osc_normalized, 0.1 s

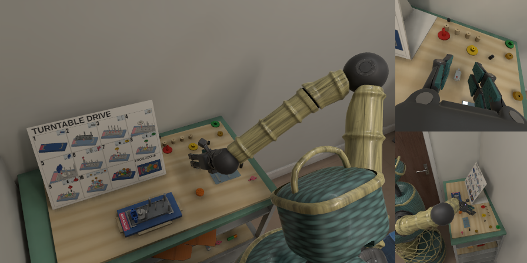R 648 -28 79, 70 5 -71, 7 -100 0, 46. Camera -80 359 1059, 63 -32 -71, -37 -92 8

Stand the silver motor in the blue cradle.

[0.000, 0.001, 0.000, 0.000, 0.000, 0.000, 0.17]
